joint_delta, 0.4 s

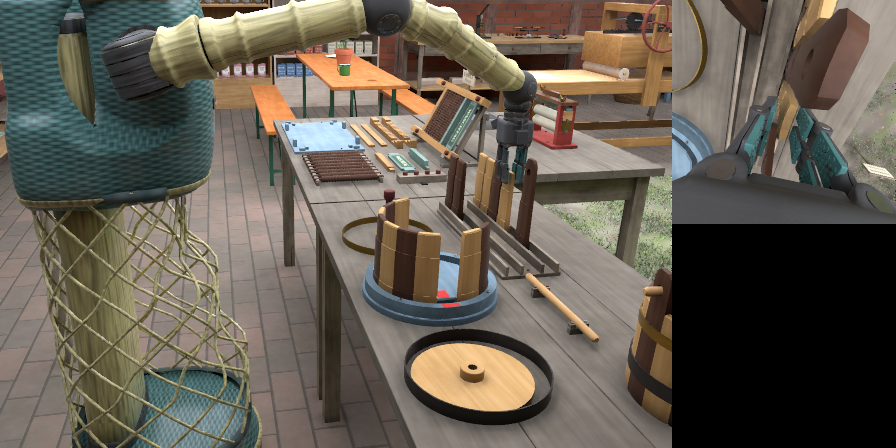R joints 106 3 35 55 -40 -62 -65, 971 -40 177, 0 0 -100, 100 7 0, 28. Torso joints 723. Base. Camera 329 -1619 666, 10 93 -36, 99 -11 1

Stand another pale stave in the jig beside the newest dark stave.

R501499500499501498500472 B500500500
